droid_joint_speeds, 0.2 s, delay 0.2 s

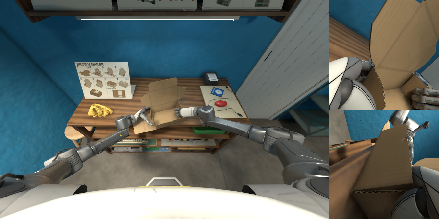R joints 34 45 -69 79 -37 13 32, 640 -123 846, 68 19 -70, -17 98 10, 19, tips 16 33 134, 25 68 136, 7 68 135, -12 69 131. L joints 20 33 -53 71 -16 27 130, 594 75 867, -11 -96 -27, -99 11 0, 104, tips 7 23 126, 25 -127 126, 7 -127 127, -11 -127 122. Torso joints 852. Base. Head 0 52. Camera 131 0 1543, 61 0 -79, 0 -100 0

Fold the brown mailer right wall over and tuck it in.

[0.05, -0.01, 0.00, -0.11, 0.03, 0.26, -0.08, 0.98, 0.005, 0.050, -0.015, -0.001, -0.027, -0.006, 0.001, -0.013, -0.005, 0.000, -0.015, 0.000, -0.09, -0.03, 0.06, 0.12, -0.02, -0.16, -0.03, 0.00, -0.001, 0.024, -0.029, 0.000, -0.032, -0.032, 0.000, -0.033, -0.032, 0.000, -0.028, -0.027, 0.000, 0.000, 0.000, 0.00, 0.00, 0.00]
